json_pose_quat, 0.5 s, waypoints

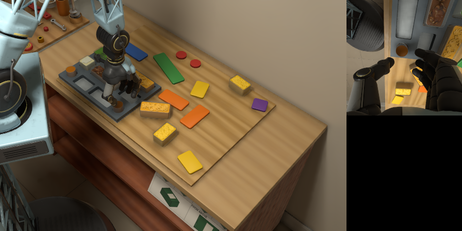R 417 229 114, 2 1 -100, 81 58 2, 55, tips 0 -38 176, 30 35 178, 0 40 178, -30 35 178. Base. Camera 280 -861 1243, 20 63 -75, 96 -28 2
{"arm": {"position": [0.417, 0.229, 0.114], "rotation": [0.006, 0.456, 0.890, 0.010], "gripper": 0.055, "thumb": [0.000, -0.038, 0.176], "index": [0.030, 0.035, 0.178], "middle": [0.000, 0.040, 0.178], "ring": [-0.030, 0.035, 0.178]}, "base": [0.000, 0.000, 0.000]}

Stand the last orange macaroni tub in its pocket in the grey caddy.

{"arm": {"position": [0.529, 0.194, 0.110], "rotation": [0.002, 0.208, 0.978, 0.001], "thumb": [0.000, -0.040, 0.176], "index": [0.030, 0.038, 0.178], "middle": [0.000, 0.038, 0.178], "ring": [-0.030, 0.038, 0.178]}}
